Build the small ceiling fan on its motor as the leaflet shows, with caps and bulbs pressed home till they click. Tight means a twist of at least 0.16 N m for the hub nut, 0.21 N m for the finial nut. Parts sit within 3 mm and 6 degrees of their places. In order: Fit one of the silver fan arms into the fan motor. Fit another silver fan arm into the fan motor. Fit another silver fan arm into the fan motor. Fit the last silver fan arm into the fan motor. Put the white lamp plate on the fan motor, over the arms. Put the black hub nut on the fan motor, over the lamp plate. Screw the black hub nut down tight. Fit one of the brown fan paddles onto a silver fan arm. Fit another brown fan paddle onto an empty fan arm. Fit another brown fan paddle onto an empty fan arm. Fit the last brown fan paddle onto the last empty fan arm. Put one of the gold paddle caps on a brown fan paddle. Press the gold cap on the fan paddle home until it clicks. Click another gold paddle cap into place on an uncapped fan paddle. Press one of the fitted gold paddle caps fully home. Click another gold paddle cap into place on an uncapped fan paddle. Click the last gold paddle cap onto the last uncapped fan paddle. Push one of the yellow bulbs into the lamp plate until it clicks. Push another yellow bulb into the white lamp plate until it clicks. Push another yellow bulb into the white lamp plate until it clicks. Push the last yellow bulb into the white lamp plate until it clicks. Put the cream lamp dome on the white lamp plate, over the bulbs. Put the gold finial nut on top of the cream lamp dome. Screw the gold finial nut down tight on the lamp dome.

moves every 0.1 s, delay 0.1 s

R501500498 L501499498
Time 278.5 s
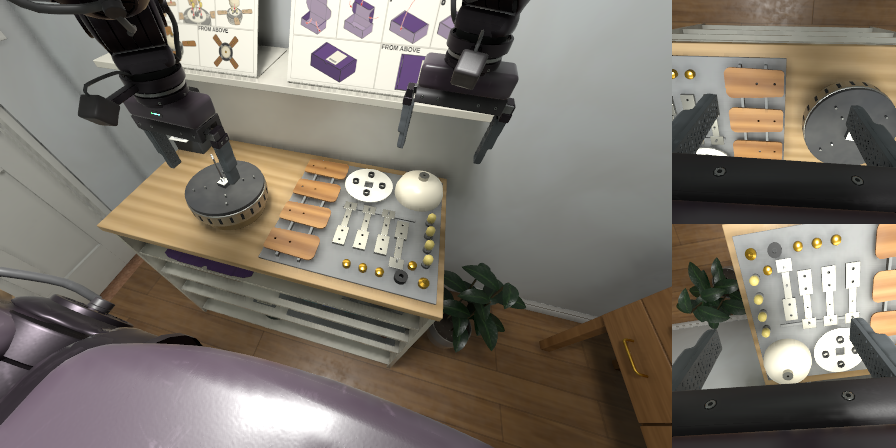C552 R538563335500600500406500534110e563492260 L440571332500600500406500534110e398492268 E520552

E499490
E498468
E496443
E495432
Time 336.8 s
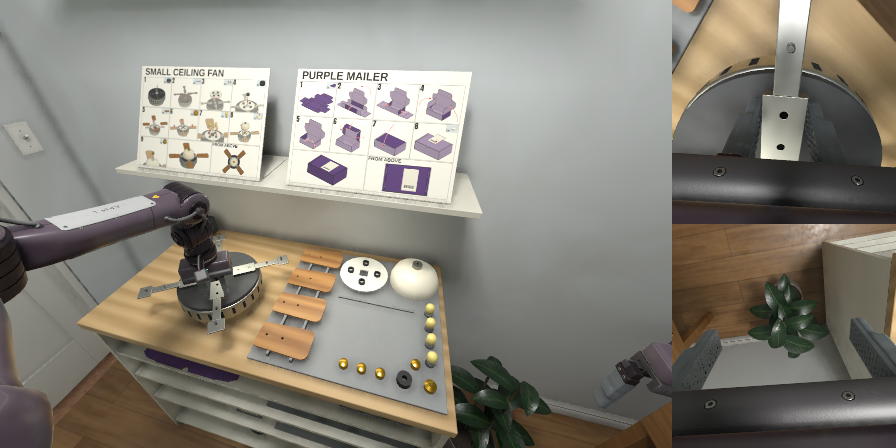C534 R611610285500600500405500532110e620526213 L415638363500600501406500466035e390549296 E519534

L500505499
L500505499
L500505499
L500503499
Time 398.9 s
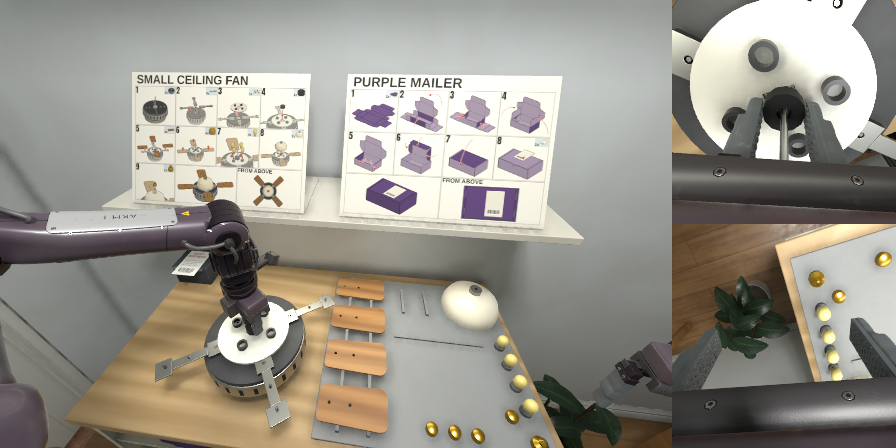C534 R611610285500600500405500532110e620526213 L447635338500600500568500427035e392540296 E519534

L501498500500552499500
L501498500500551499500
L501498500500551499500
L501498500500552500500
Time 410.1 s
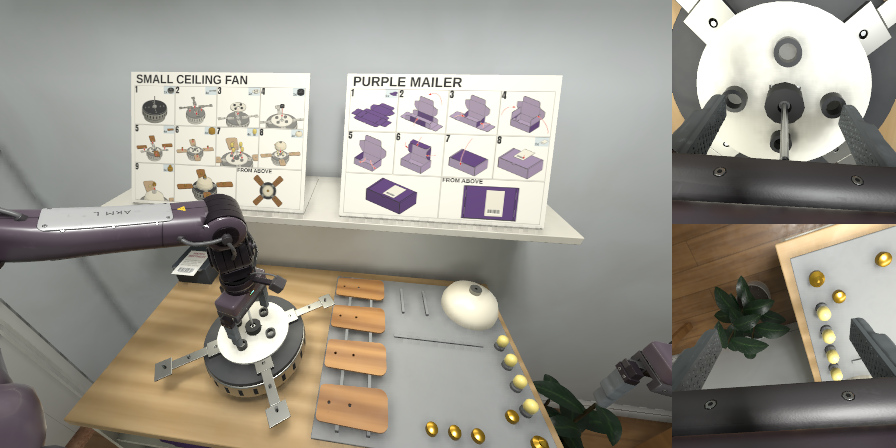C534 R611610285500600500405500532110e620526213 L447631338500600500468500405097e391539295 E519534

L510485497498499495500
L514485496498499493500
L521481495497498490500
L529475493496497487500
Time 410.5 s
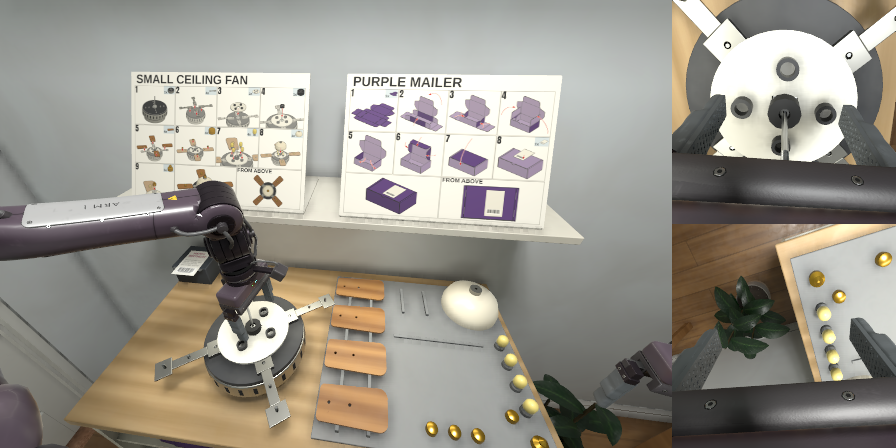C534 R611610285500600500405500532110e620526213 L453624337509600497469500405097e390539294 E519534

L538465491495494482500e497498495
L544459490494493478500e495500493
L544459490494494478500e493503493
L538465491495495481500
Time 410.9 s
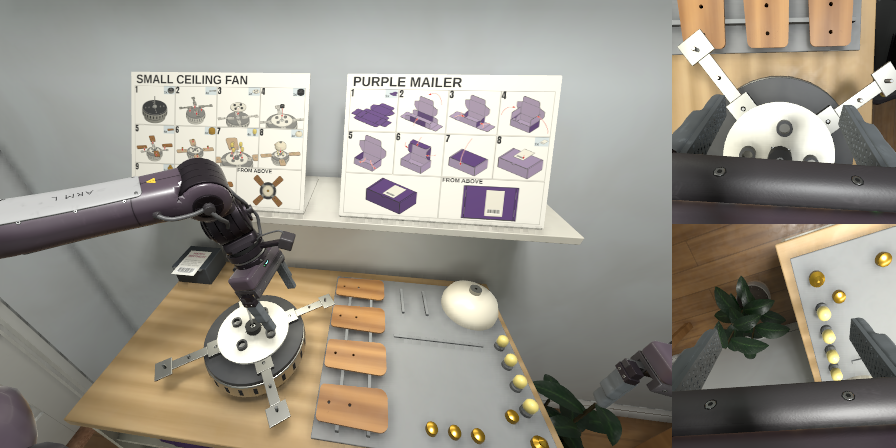C534 R611610285500600500405500532110e620526213 L470609333537592492478500402097e387539291 E519534

L527475494497497486500
L515485496498499491500
L506494498499499495500
hold
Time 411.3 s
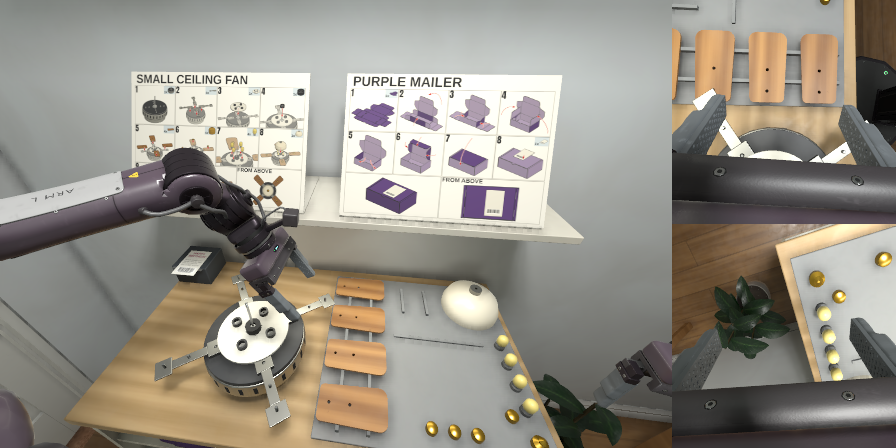C534 R611610285500600500405500532110e620526213 L481599331554584490482500402097e385540289 E519534

hold
hold
R500502499 L500502499
R500508499e499507503 L500508499e502506502
R500515499e499516503 L499515499e502515502
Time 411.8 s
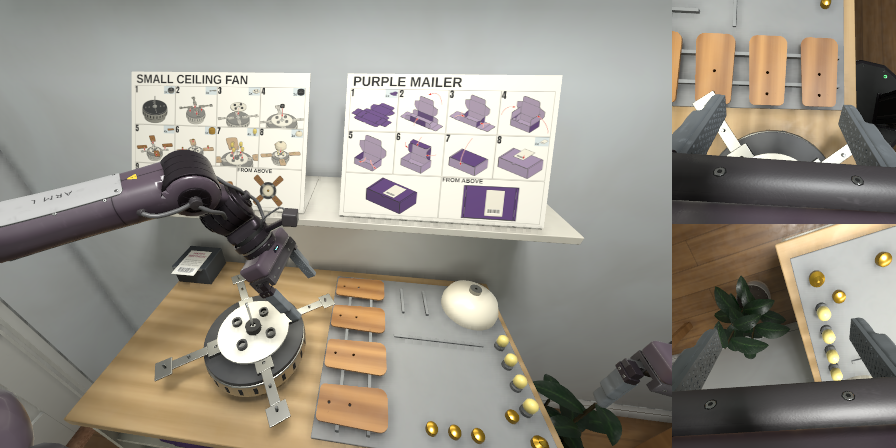C534 R611611285500600500405500532110e620526213 L481600331554583490482500402097e385541289 E519534

R499521499e500521503 L499521499e502520502
R499525499e500521503 L500525499e502520502
R500525499e500521503 L500525499e502521502
R500521499e500521503 L500520499e501521502
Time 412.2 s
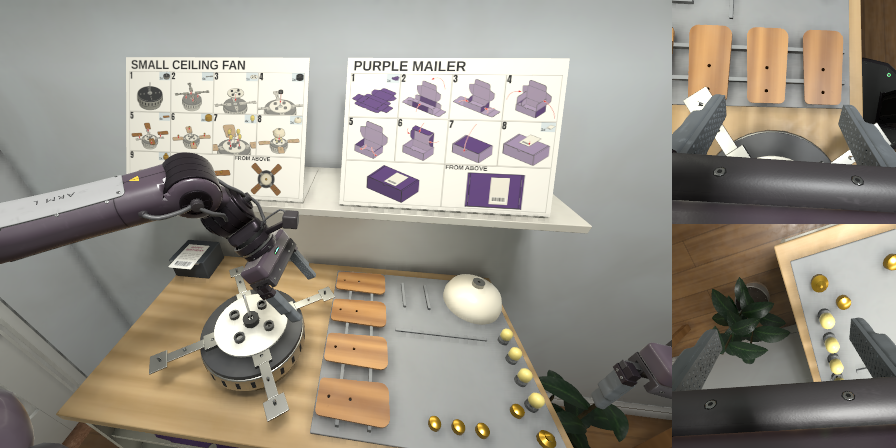C534 R611612285500600500405500532110e620526213 L481601331554583490482500402097e385541289 E519534

R499518499e500519502 L499518499e501519502
R499517498e499517502 L499517499e502517502
R499517499e499518502 L499518499e502517502
R500519499e499519503 L500519499e502519502
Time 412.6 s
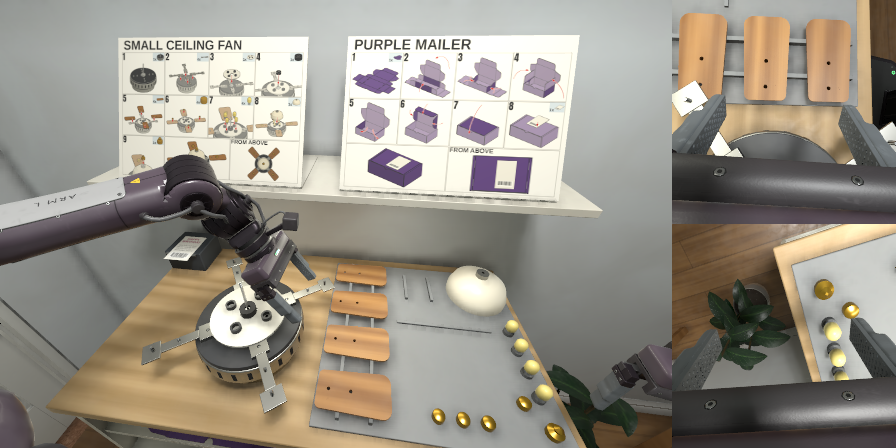C534 R611612285500600500405500532110e620526213 L481601331554583490482500402097e385541289 E519534

R500519499e499519503 L500519499e502519502
R500516499e499518502 L500516499e502518501
R500509499e499514502 L499509499e502514501
Le501506501
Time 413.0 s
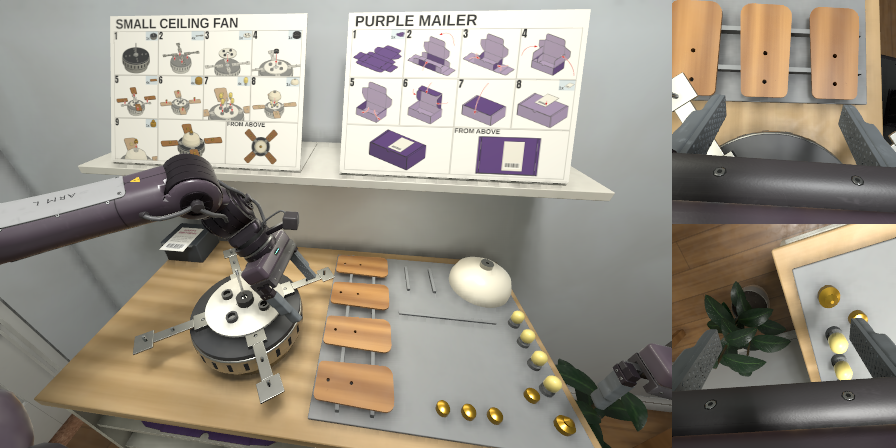C534 R611612285500600500405500532110e620526213 L481601331554583490482500402097e385541289 E519534

R499499499
hold
hold
hold
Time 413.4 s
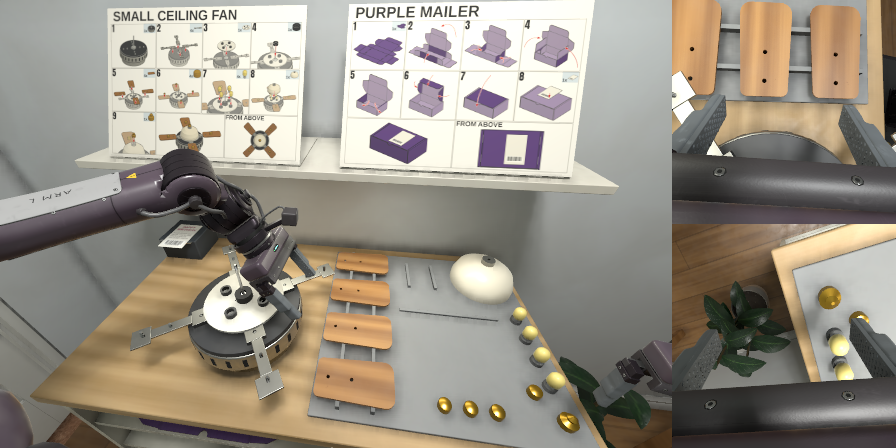C534 R611610285500600500405500532110e620526213 L481599331554583490482500402097e385541289 E519534

L507501500
L516502502500500499500
L531505505500500498500
L544506508500500496500
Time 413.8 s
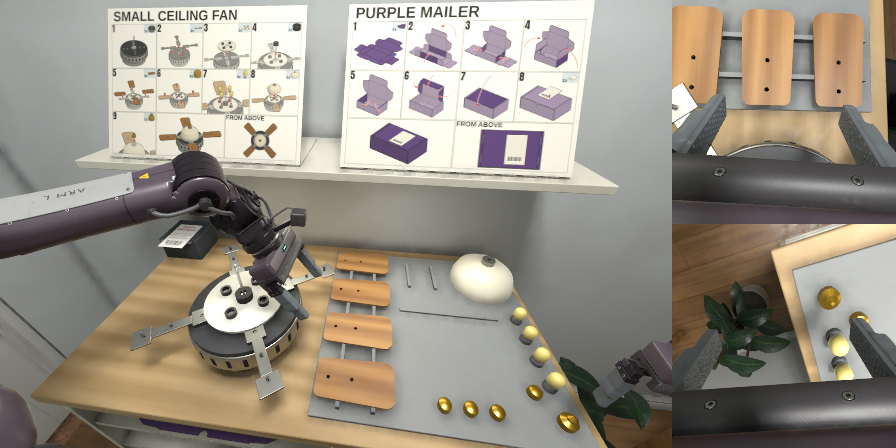C534 R611610285500600500405500532110e620526213 L486600333555583490482500402097e387540291 E519534

L554506513499498492500
R500500499 L559505518498496488500
L561503521498494483500
L560501525498492480500
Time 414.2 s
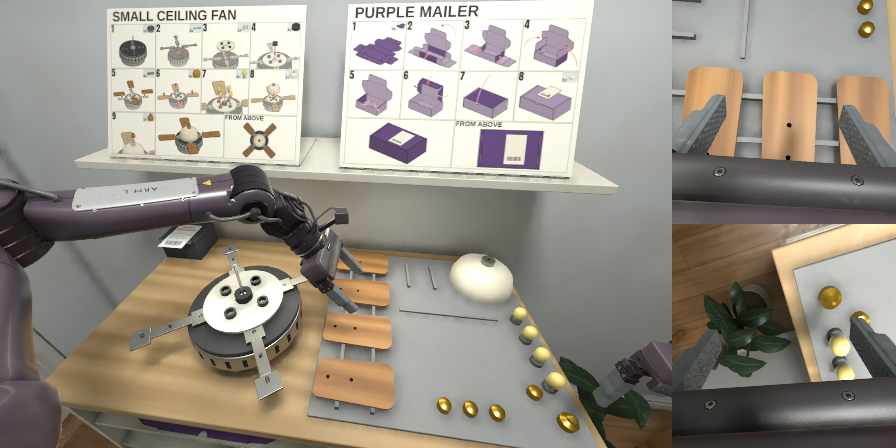C534 R611610285500600500405500532110e620526213 L510603339566574490486500401097e399538302 E519534

L556501531499492479500e527521521
L552502537499493480500
L542505545499496483500
L530509551500499486500
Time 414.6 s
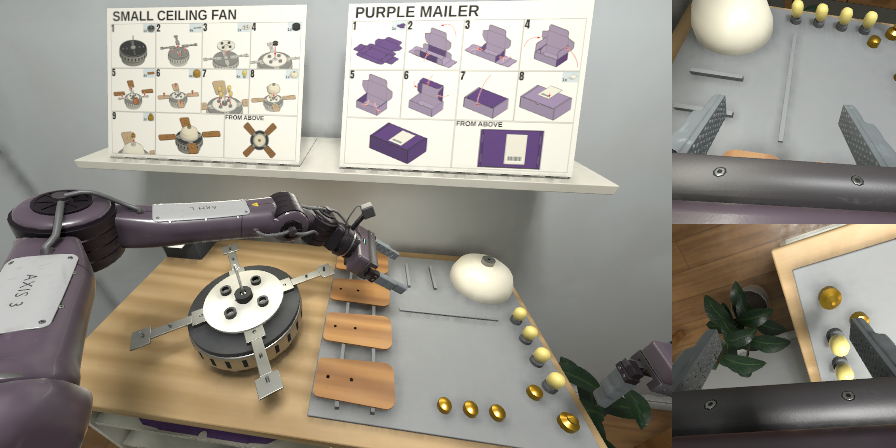C534 R611610285500600500405500532110e620526213 L534604354585552496495499400097e411547312 E519534

L513514554501502492500
L497519552501504498500
L480526545501504505500
L465533538502503511500
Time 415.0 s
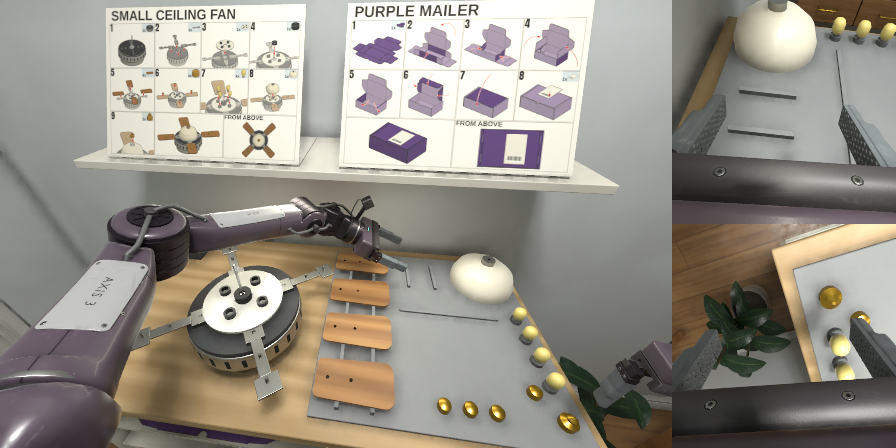C534 R611610285500600500405500532110e620526212 L538612377589546492491500400097e428556318 E519534

L459532528502502514500
L459529519502502515500
L469521511502501512500
L480513505501500508500
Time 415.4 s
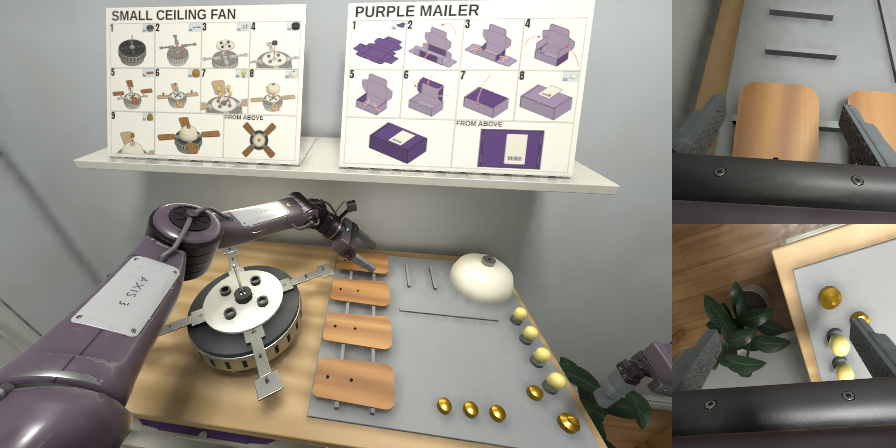C534 R611610285500600500405500532110e620526212 L521626388577563490487500401097e439557320 E519534

L490506501501500504500
hold
hold
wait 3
L498499498
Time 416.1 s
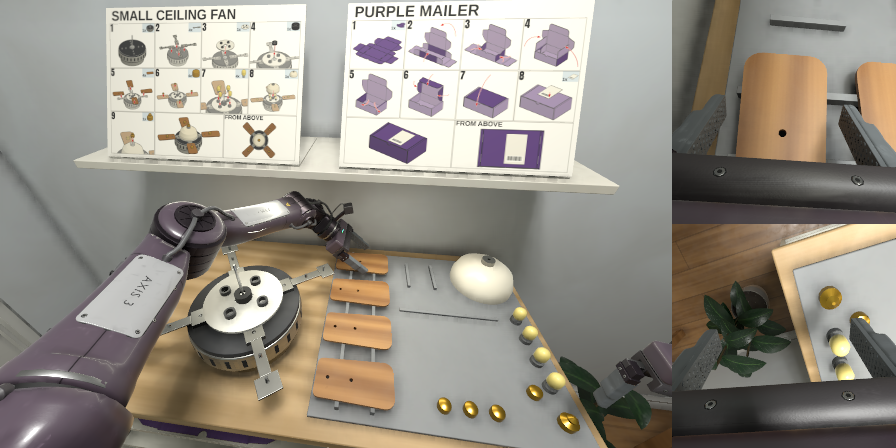C534 R611610285500600500405500532110e620526212 L518629389574567490487500401097e440557320 E519534

hold
hold
hold
L503503498
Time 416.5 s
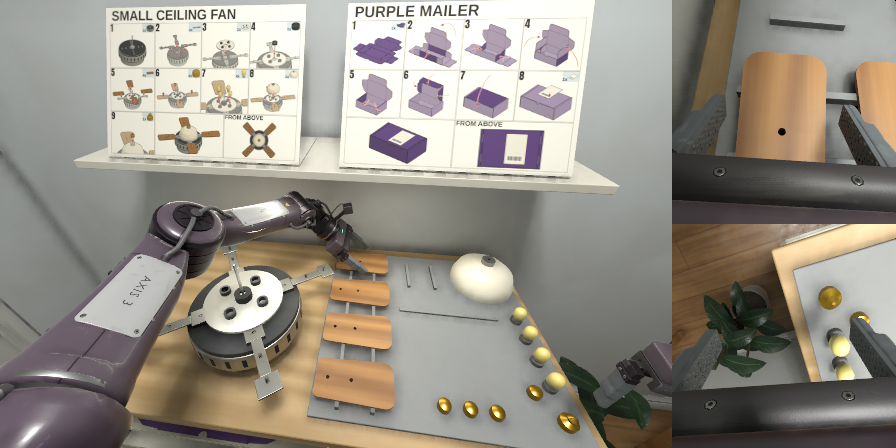C534 R611610285500600500405500532110e620526212 L518628389574567490487500401097e440556320 E519534

L507507497500499500500
L506511498
L502512498
L500507498
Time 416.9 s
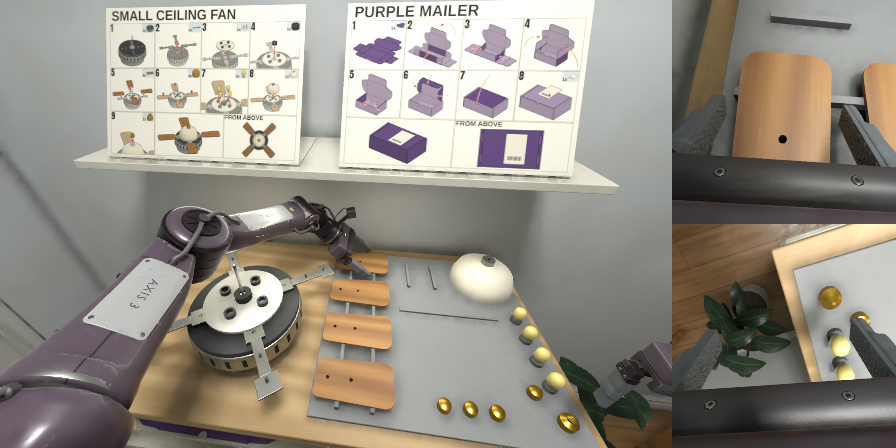C534 R611610285500600500405500532110e620526212 L520633389574567491488500401097e442559320 E519534

L498501499500500500500
hold
hold
L499499498500500500460
L499499498500500500460
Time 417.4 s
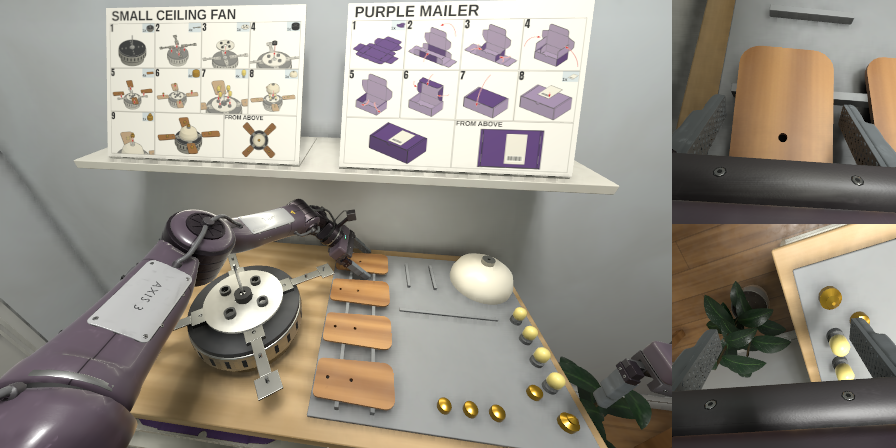C534 R611610285500600500405500532110e620526212 L520634389574567491488500401097e443560320 E519534

L499499499500500500460
hold
L499499498500500500460
L499499498500500500460
L499499498500500500490
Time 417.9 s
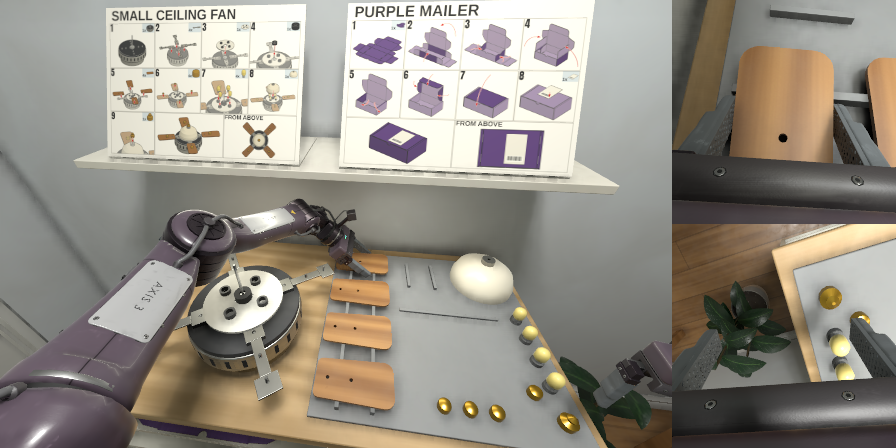C534 R611610285500600500405500532110e620526212 L520634389573567491487500401079e443560320 E519534

L499499499500500500490
L499499499500500500490
hold
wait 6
L499494498
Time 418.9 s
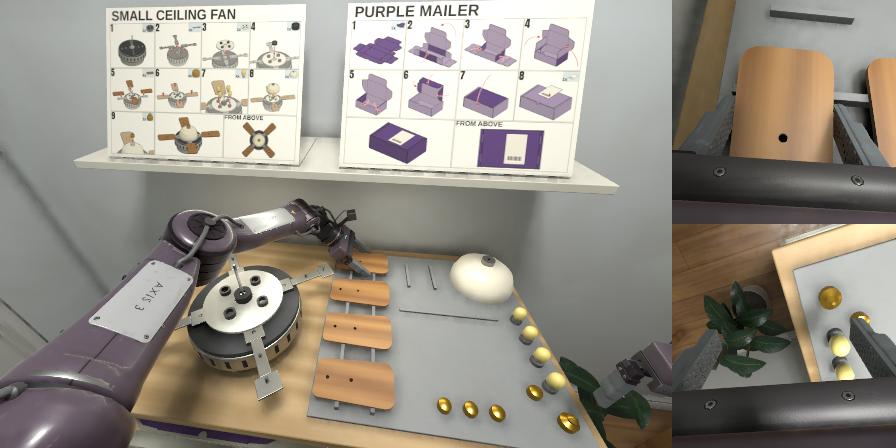C534 R611610285500600500405500532110e620526212 L520634389573567491487500401079e443560320 E519534

L498488498
L494486501500497499500
L490488503500494499500
L487492504500493499500
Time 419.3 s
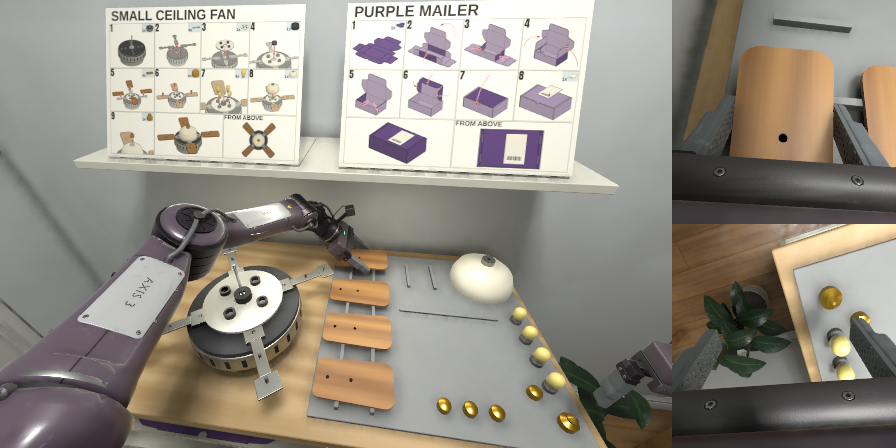C534 R611610285500600500405500532110e619526212 L519630390574567493491500400079e440557320 E519534

L483494507500491498500
L479495509500488498500
L473494512500484498500
L463491516501477497500
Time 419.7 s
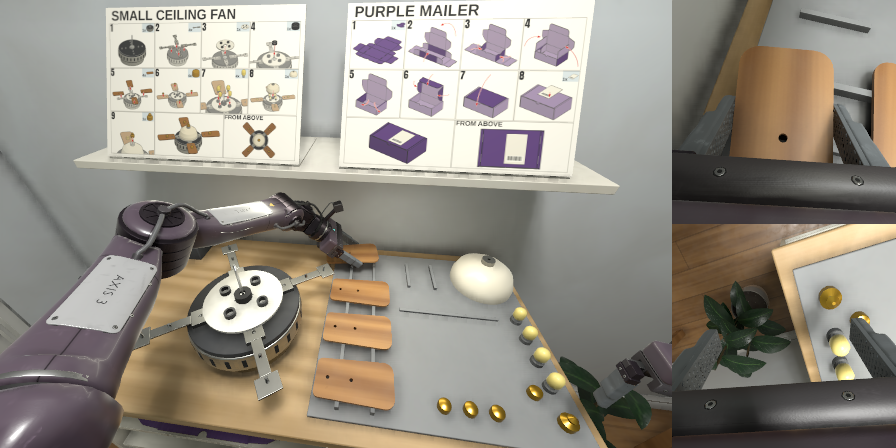C534 R611610285500600500405500532110e620526212 L511627394576565505507500400079e431555318 E519534

L453489518501471497500
L451487513501467498500
L453486507500465499500
L457485500499465501500
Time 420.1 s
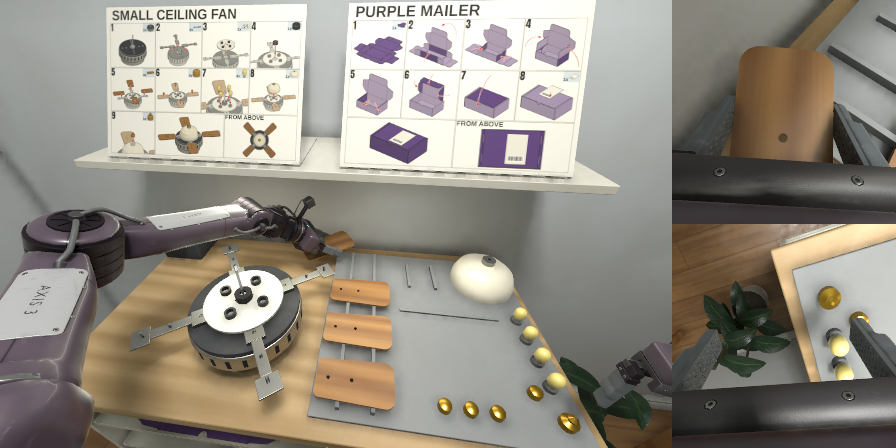C534 R611610285500600500405500532110e620526212 L491623400567562540551500414079e410554311 E519534

L461485495498465502500e475491482
L464485490498464502500
L464486486497464502500
L465485484497464502500
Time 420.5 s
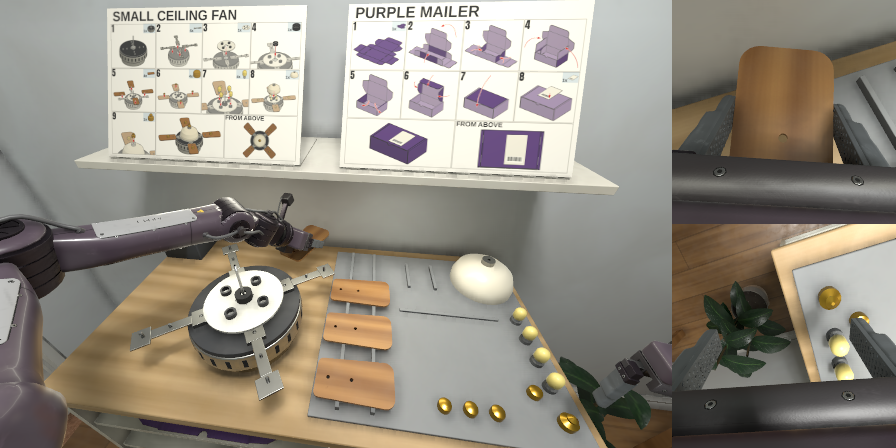C534 R611610285500600500405500532110e620526213 L476617398541565565585499447079e396551302 E519534

L466484482497464502500
L466484481498464501500
L467484480499464501500e522488517
L471484479499466501500e529484520
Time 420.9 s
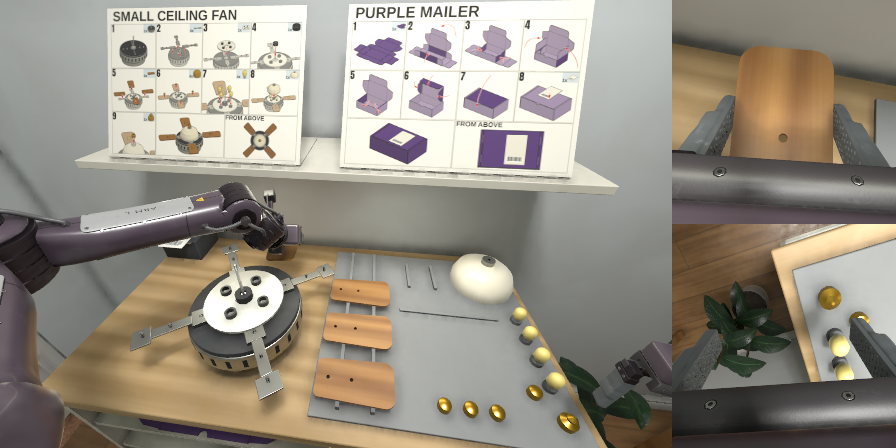C534 R611610285500600500405500532110e620526213 L459610390496568574600499506079e395549301 E519534

L475485480500470501500e532479519
L482489485500478501500e527477513
L488493490500486501500e524474508
L493497495499493501500e516481504
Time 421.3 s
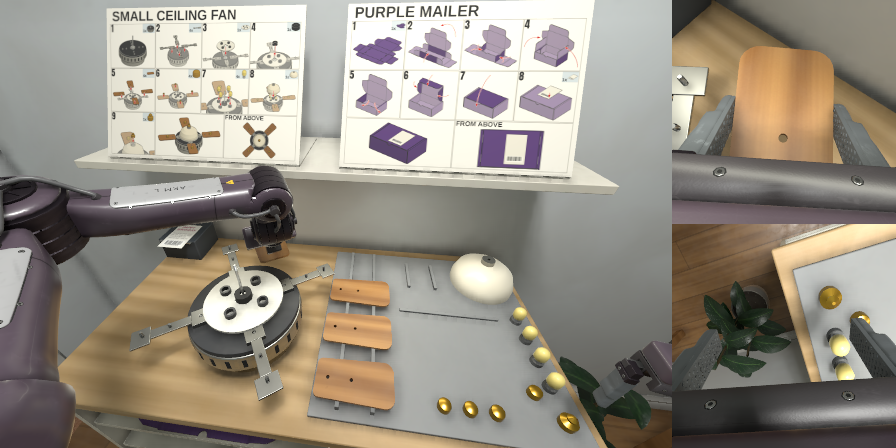C534 R611610285500600500405500532110e620526213 L449604382469567567590499543079e405540307 E519534

L497498498
hold
hold
hold
